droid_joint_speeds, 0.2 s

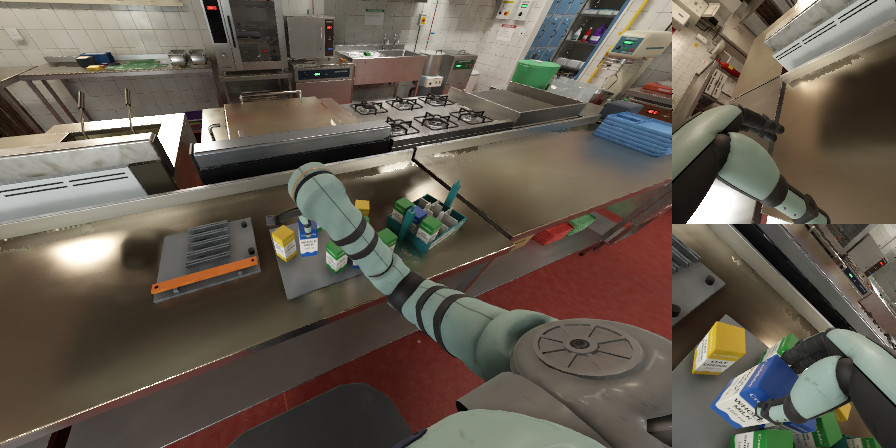R joints 43 13 -19 116 76 -162 113, 484 -117 175, 0 1 -100, 98 -17 0, 39, tips 13 18 106, 19 69 107, 2 69 108. L joints 130 113 -112 111 -133 95 -148, 420 505 335, 0 0 -100, -77 -64 0, 81, tips 13 10 103, 18 -89 104, 3 -90 105. Torso joints 296. Base. Head -22 41. Camera 109 -29 568, 65 -28 -71, -37 -93 3

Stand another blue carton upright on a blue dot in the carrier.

[0.73, 1.17, -0.70, 0.05, 1.53, 0.05, 1.35, 0.71, 0.000, 0.000, 0.000, 0.000, 0.000, 0.000, 0.000, 0.000, 0.000, -0.01, -0.01, -0.01, 0.01, 0.00, -0.02, 0.03, 0.00, 0.000, 0.000, 0.000, 0.000, 0.000, 0.000, 0.000, 0.000, 0.000, 0.007, 0.000, 0.000, 0.00, 0.00, 0.00]
